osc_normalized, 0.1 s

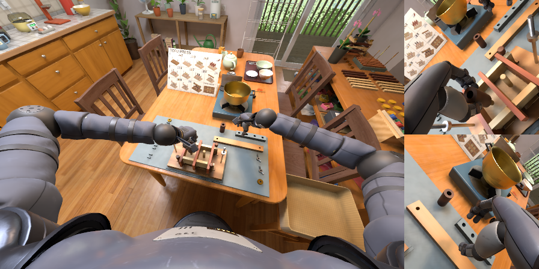R 582 -165 145, 0 0 -100, 99 17 0, 48, tips 15 15 124, 24 78 125, 6 78 125, -10 41 66, -22 40 59. L 460 90 156, 1 0 -100, -90 43 -1, 23, tips 16 -27 124, 24 -65 125, 6 -66 125, -10 -43 56, -22 -42 51. Base. Camera 123 6 701, 59 5 -81, 8 -100 0

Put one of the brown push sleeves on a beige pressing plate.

[0.000, 0.000, 0.000, 0.000, 0.000, 0.000, 0.00, 0.000, 0.000, 0.000, 0.000, 0.000, 0.000, 0.000, 0.000, 0.000, 0.000, 0.000, 0.000, 0.000, 0.000, 0.000, 0.001, 0.000, -0.052, 0.000, 0.000, 0.000, 0.82, 0.000, 0.000, 0.000, 0.000, 0.000, 0.000, 0.000, 0.000, 0.000, 0.000, 0.000, 0.000, 0.000, 0.000, 0.000, 0.000, 0.000, 0.000]
